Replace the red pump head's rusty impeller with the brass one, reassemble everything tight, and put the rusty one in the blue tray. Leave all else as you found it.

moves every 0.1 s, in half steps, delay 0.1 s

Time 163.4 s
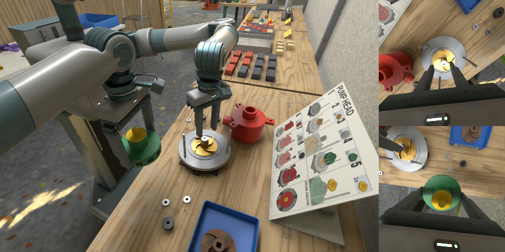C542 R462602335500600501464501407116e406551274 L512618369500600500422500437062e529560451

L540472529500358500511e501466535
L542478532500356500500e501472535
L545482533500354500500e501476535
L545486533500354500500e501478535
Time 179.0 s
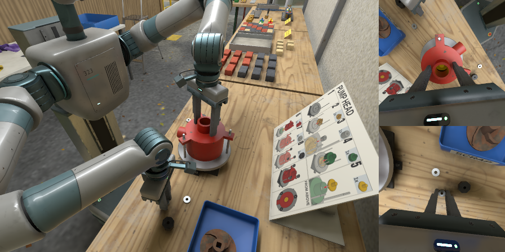C542 R477649319500600500473500404023e407578271 L510613367500600500438500578070e518529450

R499474503 L498442504e487474506
R503450505 L497438509
R509426511 L493442519
R529402526 L488456544
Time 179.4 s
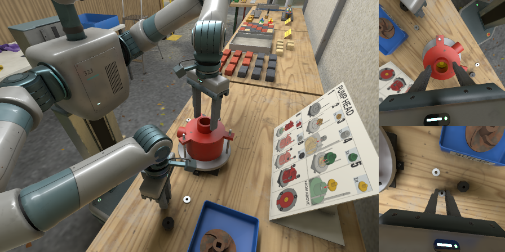C542 R477646319500600500473500404023e407576271 L509605367500600500438500578070e516525452

R552390543 L481468570500498500491
R576388563e595436548 L474484600
R591392574e608434561 L468496623500498500491
R601402582 L464514635
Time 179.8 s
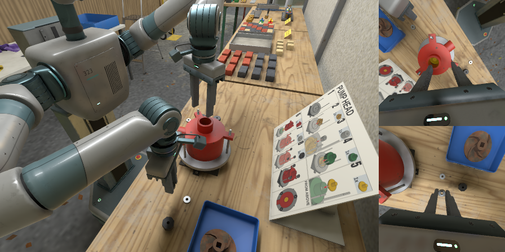C542 R484629325500600501473501404023e416568275 L507599377500600500437500578061e516520461

R609410587 L462530639500498500491e508502619
R613422589 L461552635e510514611
R616430591 L463570627501498502500e512526599
R615440590 L466592613501498502500e519540581
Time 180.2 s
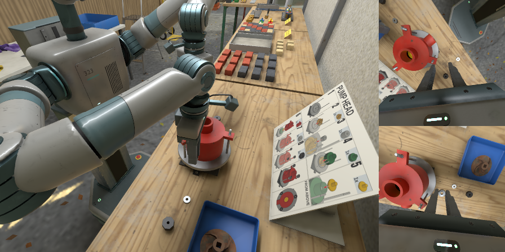C542 R502614339499600501473500404023e435558288 L501604399501600500437501577043e517520481

R613450589 L472608597
R599464579 L477618575501498502500
R583478565 L482618552
R557494544 L486606533
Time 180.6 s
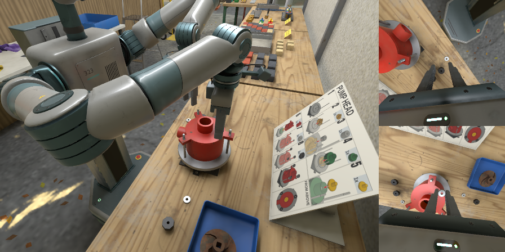C542 R521605354499600500473500404023e453552306 L496621417500600500436500577043e520527493

R535504525 L489588516
R515506509 L493564507
R504504502 L496542500e513524487
L497522502
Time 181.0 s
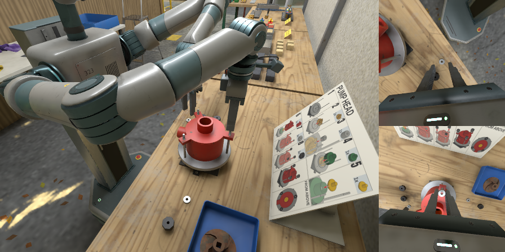C542 R530605360500600500473500404023e459552315 L495637421500600500436500576043e525536493

hold
hold
hold
R497498499
